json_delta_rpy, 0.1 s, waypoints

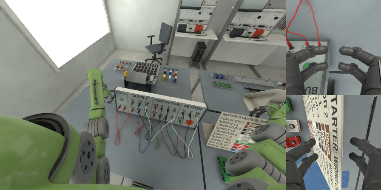R 533 -618 1096, 0 0 -100, 100 0 0, 70, tips 19 -43 147, 18 42 147, -18 43 147, -18 -43 147. L 469 400 1056, 0 0 -100, 0 100 0, 20, tips 18 18 130, 18 -18 131, -18 -17 130, -18 18 130. Base. Head 14 50. Camera 109 18 1664, 62 16 -77, 25 -97 0

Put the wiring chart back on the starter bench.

{"right": {"position": {"x": 0.5, "y": 0.9, "z": -5.2}, "rotation": {"roll": 0.2, "pitch": 0.1, "yaw": 0.1}, "thumb": {"thumb_x": 0.0, "thumb_y": -0.2, "thumb_z": 0.0}, "index": {"index_x": 0.0, "index_y": -0.2, "index_z": -0.2}, "middle": {"middle_x": 0.0, "middle_y": -0.2, "middle_z": -0.3}, "ring": {"ring_x": 0.0, "ring_y": 0.2, "ring_z": 0.1}}, "left": {"position": {"x": -0.4, "y": 0.3, "z": 0.0}, "rotation": {"roll": 0.2, "pitch": -0.1, "yaw": 0.0}, "grip": 0.16, "thumb": {"thumb_x": 0.0, "thumb_y": 0.4, "thumb_z": 0.0}, "index": {"index_x": 0.0, "index_y": -0.7, "index_z": -0.5}, "middle": {"middle_x": 0.0, "middle_y": -0.7, "middle_z": 0.0}, "ring": {"ring_x": 0.0, "ring_y": 0.5, "ring_z": 0.0}}, "base": {"forward": 0.3, "left": -0.3, "turn_left": 0.0}}
